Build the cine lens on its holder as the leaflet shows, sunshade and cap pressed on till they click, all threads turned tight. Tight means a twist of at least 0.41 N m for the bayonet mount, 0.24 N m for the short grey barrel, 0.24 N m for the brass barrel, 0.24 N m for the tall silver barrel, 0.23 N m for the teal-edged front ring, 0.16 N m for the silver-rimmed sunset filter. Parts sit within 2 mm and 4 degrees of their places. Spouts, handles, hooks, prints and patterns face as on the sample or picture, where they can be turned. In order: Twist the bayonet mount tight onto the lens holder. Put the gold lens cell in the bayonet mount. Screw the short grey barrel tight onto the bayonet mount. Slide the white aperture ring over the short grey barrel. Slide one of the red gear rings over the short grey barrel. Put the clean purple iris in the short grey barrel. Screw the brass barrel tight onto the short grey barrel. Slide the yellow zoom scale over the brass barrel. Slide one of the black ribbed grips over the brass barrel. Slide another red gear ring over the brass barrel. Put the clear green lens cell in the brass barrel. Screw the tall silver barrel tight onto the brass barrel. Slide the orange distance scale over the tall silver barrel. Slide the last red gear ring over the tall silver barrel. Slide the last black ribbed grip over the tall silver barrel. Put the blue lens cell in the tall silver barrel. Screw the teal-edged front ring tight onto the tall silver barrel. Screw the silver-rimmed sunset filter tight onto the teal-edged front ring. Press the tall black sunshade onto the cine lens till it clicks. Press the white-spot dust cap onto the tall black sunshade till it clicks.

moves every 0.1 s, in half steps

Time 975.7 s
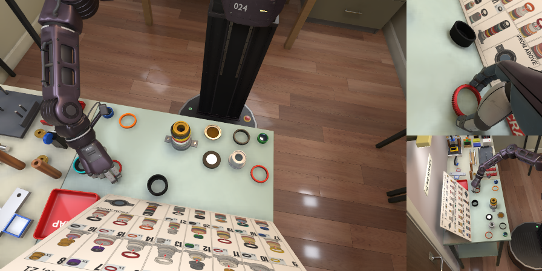C562 R450651299500600500558500419048t513509604i520570605m505570605r492534554l482533549e438576375

Ri500492499m500493498r500500497l501500498
Rt501516498i499490499m500492498l501500498
R502496502r500500498l501500498
R502488502r500500498l500500498
R509474505
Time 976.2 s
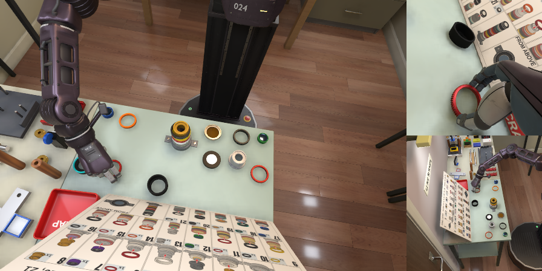C562 R450649299500600500558500419041t513513604i520567605m505567604r492534551l483533546e438576376

R519456510r500500498l500500498
R538438518t501512498i500492499m500493499r500500498
R564420529t500508499i500494500m500493500r500500498l500501498
R583416539t499497502i501498501m500499502r500500506l500500505
R564442533t499496502i501498501m500498502e491454525
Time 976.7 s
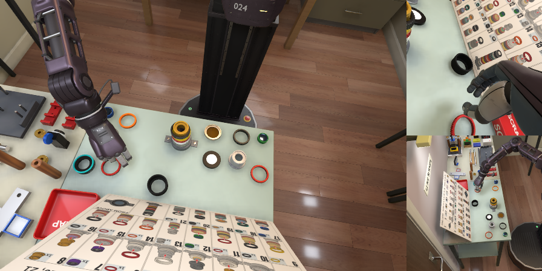C562 R462633305500600500558500419019t513526603i520557605m505558605r492533552l482533547e434565382

R532476517t499498502i501497501m500497501
Rt500502501i500495500
Rt500503500i500494500m500495500
R502498500500500500500t500505500i500494500m500495500
Ri500494500m500495500
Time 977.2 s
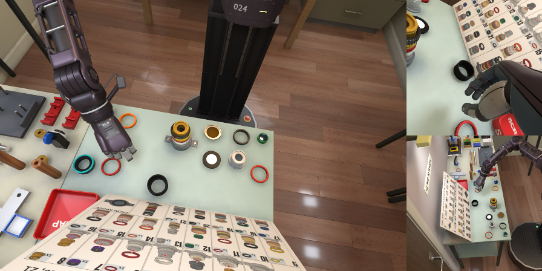C562 R464632306500600500558500419010t513528604i520549606m505552605r492534556l482533550e434562383

Rt500504500i500494500m500495500
R502500502t500504500i500494500m500495500
Rt500504500i500495500m500495500
Rt500499500i499500500m500502500
R498498500t500484500i500519500m500516500
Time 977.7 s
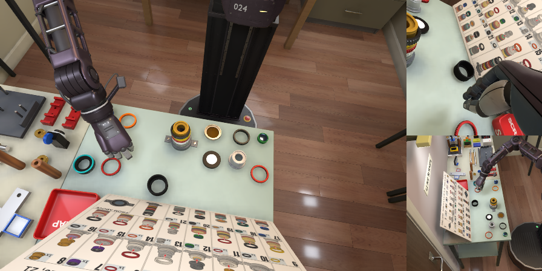C562 R464632306500600500558500419001t513532605i520543606m505548605r492534556l482533550e434562383

R494496499t500471500i500528500m500524500
R487502495t500473500i501529499m500526500
R481510494i500519498
R473522491
R467530490
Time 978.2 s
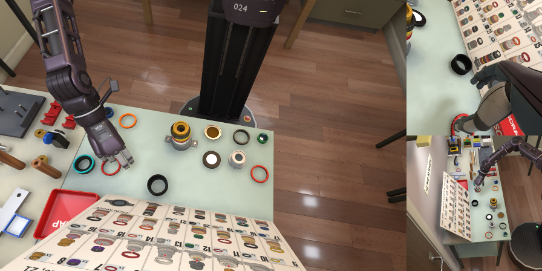C562 R459635305500600500558500419061t513502605i520576605m506577605r492534556l482533550e434564382

R460538486
R458544486
R462544488
R469540489
R481532492
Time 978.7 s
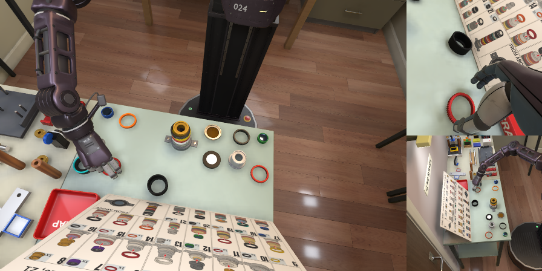C562 R450645301500600500558500419062t513502605i520576605m506577605r492534556l482533550e436572379

R490524497
R498514500
hold
hold
hold
R500506502
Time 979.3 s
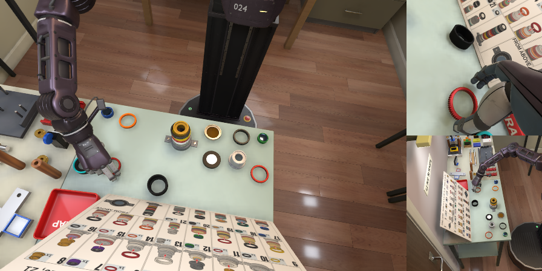C562 R449648301500600500558500419062t513502605i520576605m506577605r492534556l482533550e436574378

R500514502
R500516502
R502512502
R502506502
hold
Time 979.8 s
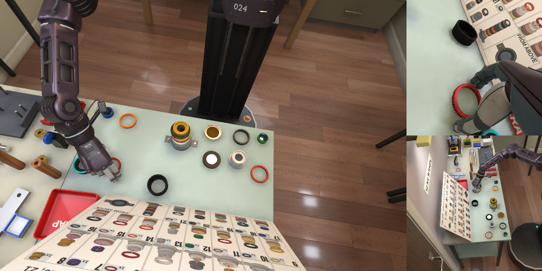C562 R448651301500600500558500419062t513502605i520576605m506577605r492534556l482533550e437576377

hold
R502500500t500504500i500494500m500495500
R502502500
Rt500504500i500494500m500495500
Rt500504500i500494500m500495500
Rt500504500i500494500m500495500
Rt499500500i499500500m500495500
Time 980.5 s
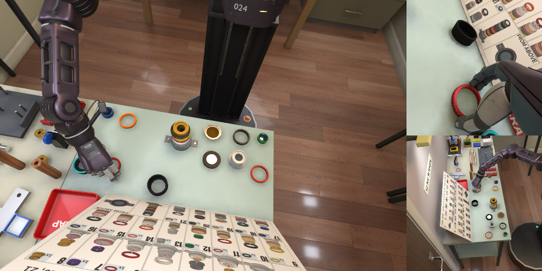C562 R449651301500600500558500419051t513506605i521568605m506572605r492534556l482533550e437576377

Rt500499500m500495500
Rm500495500
Rm500495500
Rm499500500
Rt500507500i500497500m500498500r500500499
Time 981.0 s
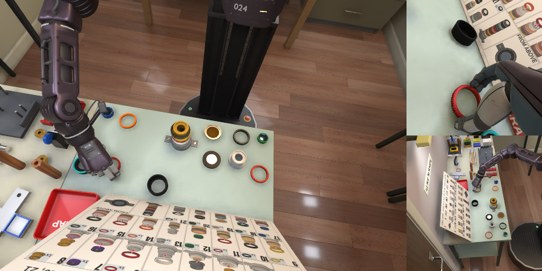C562 R449651301500600500558500419051t513505605i519570605m506568605r492534556l482533550e437576377

Rt500513499i500494500m500495499r500500497l500500498
R502500502t500516499i500492500m500493499
R502496502m500492499l501500498
R502488502t501515498i499491499m500490498r500500498l501501498
R508474503i499491499r500500498e494478505
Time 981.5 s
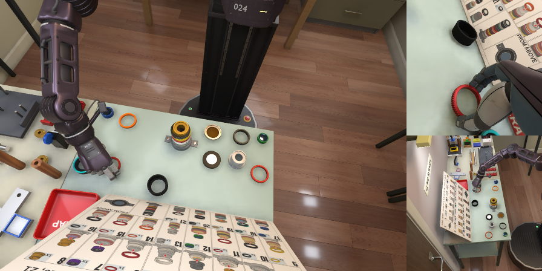C562 R449651301500600500558500419047t512508605i520568605m506568605r492533553l483533548e437576378

R519454508r500500498l500500498
R540436518t501516498m499492498r500500498l500500498
R566420529
R589416539m500492499r500500498l500500498
R601420545
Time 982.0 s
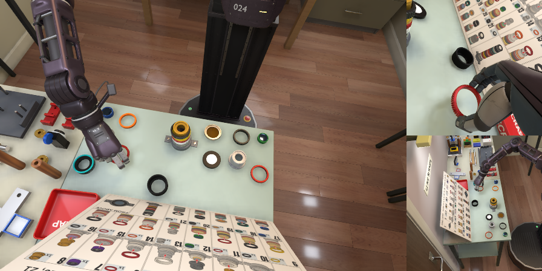C562 R459635306500600500558500419047t513507604i520567605m505567605r492533550l482534545e433565383

R610434548
R618450552t501516499m500492498r499501499l500501499
R622470553
R620486553
R603500545
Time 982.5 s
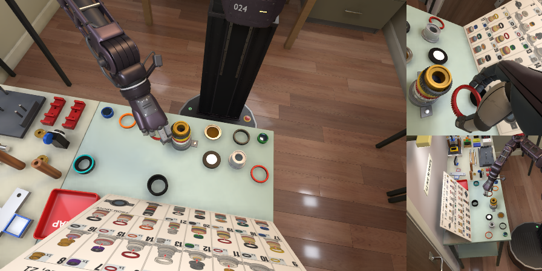C562 R487625318499600500558500419047t513507604i520567605m505567605r491534548l482534543e433557385

R578510532r500501499l500501499
R548512519
hold
hold
R502500502
hold
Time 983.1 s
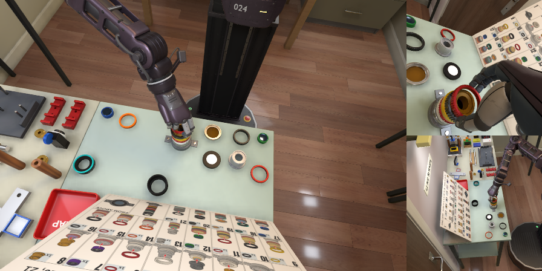C562 R497626323500600500558500419047t513507604i520567605m505566605r491535547l482535542e435559380

hold
hold
hold
R502500500
R502502500
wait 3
R502502500
R504504498
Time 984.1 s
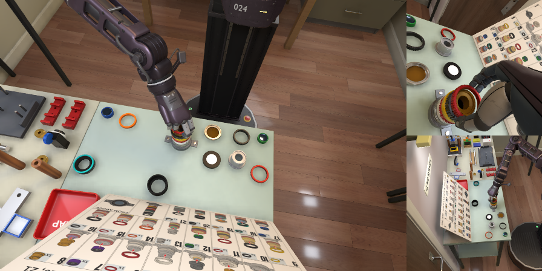C562 R497627322500600500558500419047t513507604i520567605m505566605r491535547l482535542e435559380

R504506496
R504506498
R502508500
R502512502
R502512502
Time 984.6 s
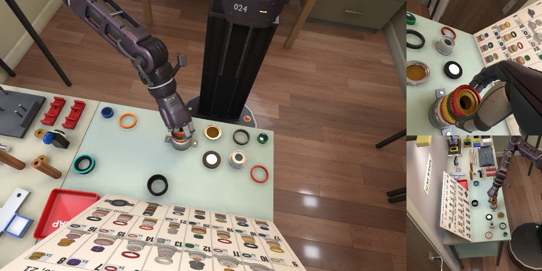C562 R498630322500600500558500419047t513507604i520567605m505566605r491535547l482535542e435560379

R502510500
hold
hold
hold
hold
R500498502t500509500i500496500m500496500
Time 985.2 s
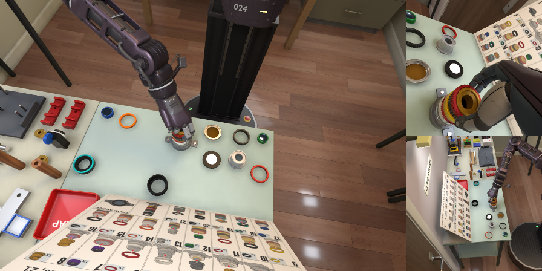C562 R498630322500600500558500419047t513507604i520567605m505566605r491535547l482535542e435561379

R500496502t499500500i500499500m500499500
R502494502t500498500i500502500m500502500
R502492502t500496500i500504500m500504500
R502486500t500493500i500509500m500510500r500500501l500499501
R502480500t500495500r500499505l500498504
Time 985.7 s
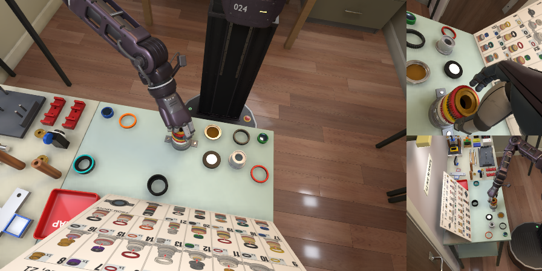C562 R497629322500600500558500419057t513502605i520572606m506572606r491535547l482535543e435560380

R502484502t500499500r500499504l500499503
Rm500501500l501498503
Rr500500502l501499504
hold
Rr500500502
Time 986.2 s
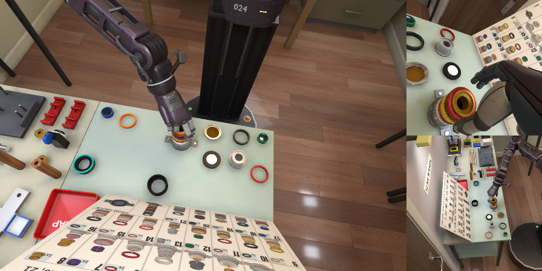C562 R497627322500600500558500419063t513501605i520577605m506577606r492534552l482532548e435559380

R512494501t500511500i500490500m500490500r500500503l500500502
R528482501t500504500i500499500m500498499l500500501
R559478504t500503500i500497500m500497500
R589486506t500504500i500496500m500496500
R615496508t500504500i500496500
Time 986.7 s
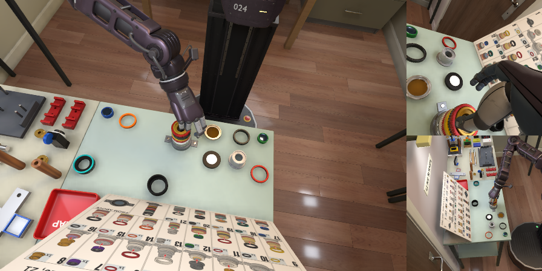C562 R507624323500600500558500419052t513507605i520572606m506571605r492534555l482532550e438559373

R628500508i500496500e568512402
R632504510t500502500i500499500e584516398
R632514512t500508499i500496499m500496499r500500499l500501499e594528401
R628530510t500502500i500499500m500498500r500499500l500501500
R622548509t500508499i500495499m500496499r500500499l500500499e606554424
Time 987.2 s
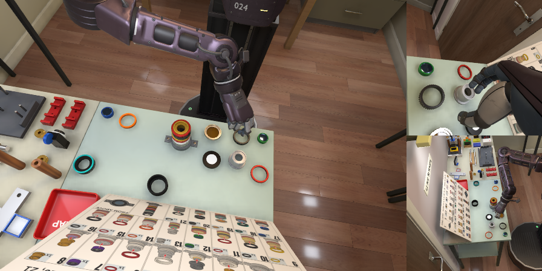C562 R538627325500600500558501419038t513515604i520566605m506565605r492534555l482533549e459565350

R614564510t500497500i500500501m500502500r500500501l500500501e606562438
R606576509i500501500m500502500
R587574509i500502500
R559566506
R531546505
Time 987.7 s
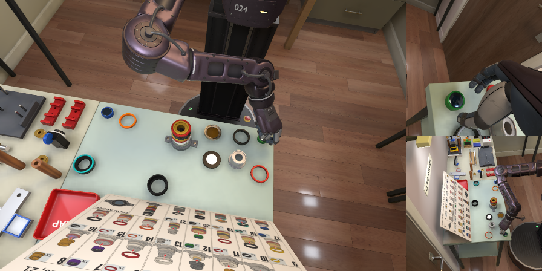C562 R560643326500600500558501419042t513512604i520566605m506566605r492534556l482533550e481580340

R512524503
hold
hold
hold
R502508502
R502514502
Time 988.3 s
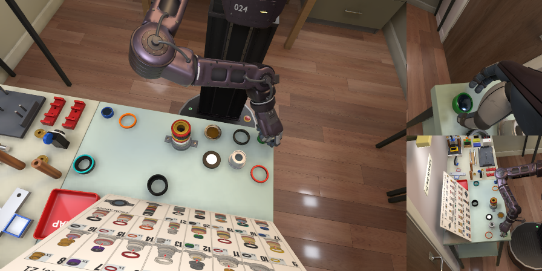C562 R562646326500600500558500419042t513512604i520567605m506566605r492534556l482533550e483583340

R502516502
R500512500
R500508500
hold
hold
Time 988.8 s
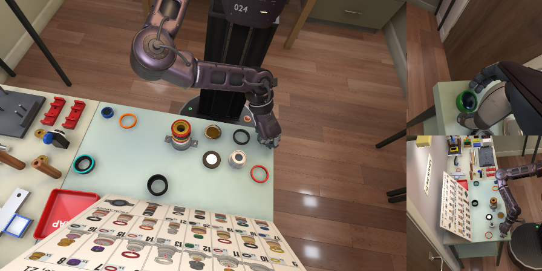C562 R562649326500600500558500419042t513512604i520567605m506566605r492534556l482533550e483585340

hold
R502500502t500506500i500495500m500495500
R502502502
Ri500495500m500495500
Rt500504500i500495500m500495500
Rt500503500i500495500m500495500
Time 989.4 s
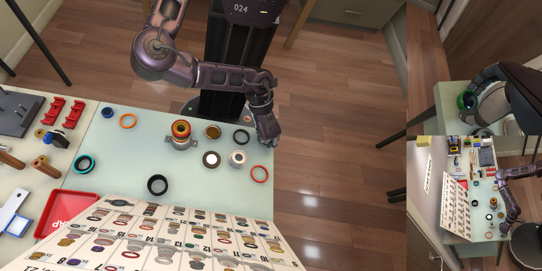C562 R562649326500600500558500419030t513517604i520560605m506560605r492534556l482533550e483586341

Rt500499500i500495500m500495500
Rt500504500i500499500m500499500l501500499
Rt501511498i499498499m500498499r500500498l501500498
Rt501517496i499496499m500496498
Ri499494498m499494497r500500497l500500498
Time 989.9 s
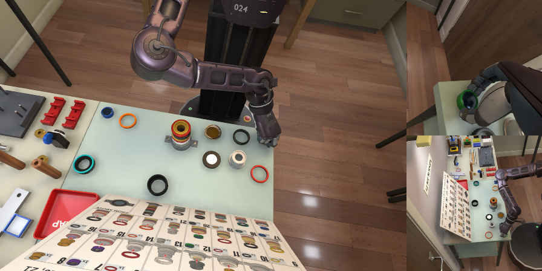C562 R562649327500600500558500419027t513520604i520560605m506559605r492534554l482533549e483586341

Rt501515496i499491498m499491497l500500498
R502496500t501514497r500500498
R502488500r500500498l501500498
R494472501m500492498r500500498e494476497
R482456500e480462498
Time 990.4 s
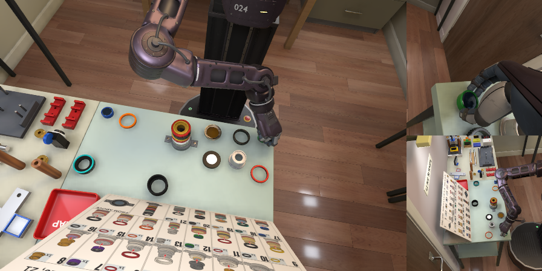C562 R561646326500600500558500419027t513519604i520559605m505558605r492534551l483533546e483584340

R462440498r500500498l500500498e456444503
R435426497
R411420496
R397424495r500501498l500501499
R389434494
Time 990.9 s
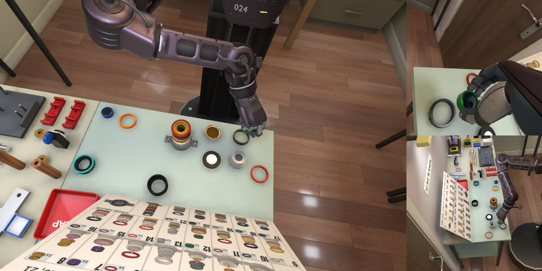C562 R542629325500600500558500419027t513519604i520559605m505558605r492534548l482534544e465569346

R383450495e396438580
R377466495
R375482494
R375494494
R375500494
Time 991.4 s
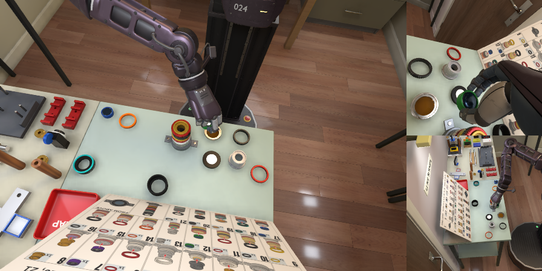C562 R512623324500600500558500419027t513519604i520559605m505558605r492534548l482534544e442559368

R395504495e453490584
R421510495e472494557
R455512497
R482508498
hold
